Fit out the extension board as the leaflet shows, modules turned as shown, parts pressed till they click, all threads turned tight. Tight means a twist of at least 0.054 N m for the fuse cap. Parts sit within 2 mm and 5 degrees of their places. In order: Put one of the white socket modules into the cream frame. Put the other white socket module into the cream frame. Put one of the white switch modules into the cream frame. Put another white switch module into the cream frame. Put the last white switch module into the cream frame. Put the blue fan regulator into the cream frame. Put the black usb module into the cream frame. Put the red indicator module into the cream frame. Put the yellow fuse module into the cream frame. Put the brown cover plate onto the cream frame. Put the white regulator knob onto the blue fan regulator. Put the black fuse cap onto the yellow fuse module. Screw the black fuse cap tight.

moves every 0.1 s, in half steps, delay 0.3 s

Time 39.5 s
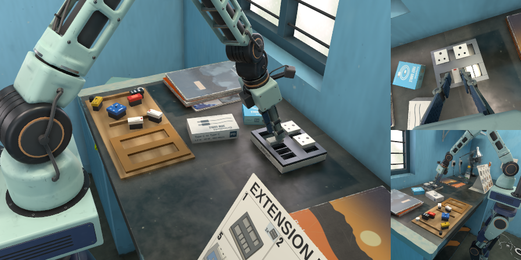C535 R554655472537592516539500408031e480527425

R420494519500468500504
R390498528500458500500
R371500535500450500504
R360500537502446501500
R356500536501442503504
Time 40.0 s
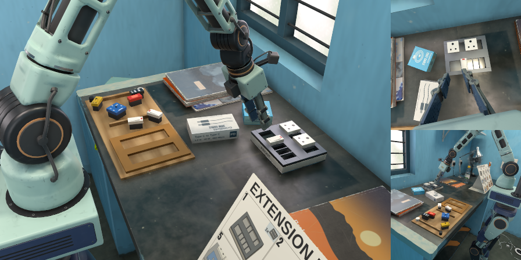C535 R537650476532592523560500420038e473520419

R355500538499442502500
R356502539500442500504
R354502540502442501500
R356500539501442503503
R362500538501444503500
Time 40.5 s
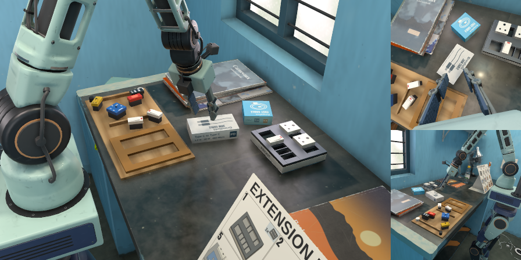C535 R499650486517592536592499461050e466514414

R372504537501450503500
R392506532501458503500
R420508523501468503500
R450514514501478503500
R473522508499488502503
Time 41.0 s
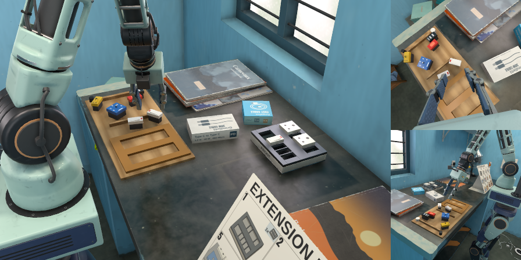C535 R466650495499592540600499504053e464514415

R489522505
R496518502
hold
R501502498
hold
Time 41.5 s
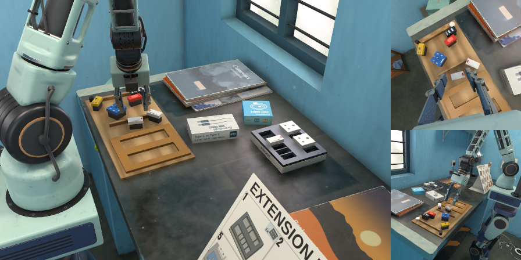C535 R456654498493592539598500518056e466517421

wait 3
R500502500
R500508500
R501516498
R501524498
R500528500
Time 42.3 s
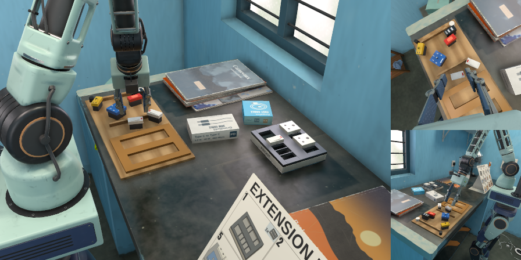C535 R456655498493592539598500518056e466518423

R502528501
R502520501
R500512500500500500476
hold
R501502498
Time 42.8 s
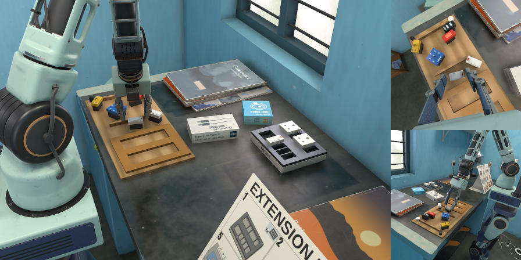C535 R456661498492592539598500518056e465520428

hold
hold
hold
hold
hold
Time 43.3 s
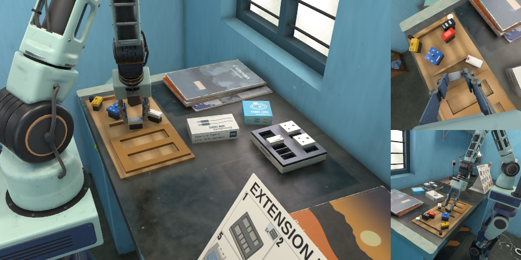C535 R457663498492592539598500518043e465521429

R500492500
R500480500
R499458502
R500444500
R508438498502498501500
R520444499
